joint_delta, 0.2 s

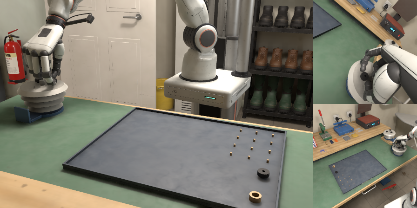R joints 38 21 97 28 49 -87, 620 -297 927, 1 0 -100, 99 16 1, 7, tips 8 46 154, 40 85 157, 9 63 99, -14 59 88, -31 58 79. Torso joints 440. Base. Camera 1359 527 1263, -81 -46 -36, -50 87 0

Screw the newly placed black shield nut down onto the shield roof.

R500500500500500501493t502507499i498493498m500500500r500500500l501500499 B500500500
